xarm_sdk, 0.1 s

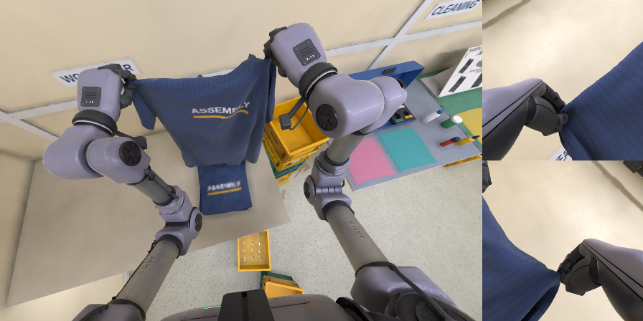R 568 -120 666, 76 7 -64, 57 40 72, 0, tips 12 53 119, 21 57 126, 5 56 125, -11 51 122, -29 52 109. L 568 234 618, 77 0 -64, -64 12 -76, 0, tips 15 -49 121, 22 -60 126, 5 -58 125, -11 -53 122, -29 -54 109. Base. Camera 215 -6 931, 36 -4 -93, -11 -99 0
right.set_servo_cartesian([567.6, -119.6, 666.3, 131.7, 15.4, 108.3])
right.set_gripper_position(0)
right.move_thumb(11.9, 52.5, 119.1)
right.move_index(21.3, 56.8, 125.6)
right.move_middle(5.0, 56.3, 125.1)
right.move_ring(-11.1, 50.9, 121.8)
right.move_little(-29.0, 51.6, 109.1)
left.set_servo_cartesian([568.3, 234.2, 618.3, -130.1, 5.4, -94.7])
left.set_gripper_position(0)
left.move_thumb(15.4, -48.5, 120.9)
left.move_index(21.6, -60.2, 125.8)
left.move_middle(5.0, -58.4, 125.1)
left.move_ring(-11.3, -53.0, 121.6)
left.move_little(-29.4, -53.6, 109.1)
base.move(0.0, 0.0, 0.0)

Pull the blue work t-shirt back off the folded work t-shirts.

right.set_servo_cartesian([567.6, -119.6, 686.7, 131.7, 15.4, 108.3])
right.move_thumb(20.5, 79.9, 100.4)
right.move_index(19.3, 32.1, 113.4)
right.move_middle(5.0, 44.6, 119.2)
right.move_ring(-11.2, 50.9, 121.8)
right.move_little(-29.2, 51.5, 109.1)
left.set_servo_cartesian([568.3, 234.2, 638.2, -130.1, 5.4, -94.7])
left.move_thumb(21.6, -79.9, 99.2)
left.move_index(19.5, -34.6, 114.4)
left.move_middle(5.0, -45.3, 118.9)
left.move_ring(-11.4, -53.3, 121.5)
left.move_little(-29.6, -53.5, 109.2)
base.move(0.0, -0.2, 0.0)
